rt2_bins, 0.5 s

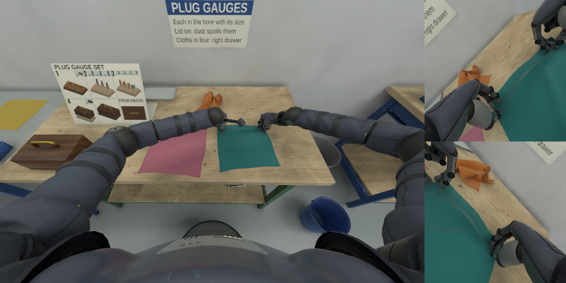R 617 -269 916, 2 1 -100, 96 28 2, 0, tips 17 44 122, 24 57 125, 5 55 124, -10 43 56, -22 42 51. L 606 -47 929, 3 0 -100, -97 23 -3, 8, tips 15 -38 122, 26 -62 126, 5 -59 124, -10 -41 64, -22 -39 59. Base. Head 0 54. Camera 122 0 1493, 58 0 -81, 0 -100 0

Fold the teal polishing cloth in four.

0 128 128 128 128 128 128 255 128 128 128 128 128 128 128 128 128 128 128 128 128 128 128 128 126 125 128 130 135 112 129 145 129 127 111 127 129 110 128 128 129 129 128 128 128 128 128 128 128 128
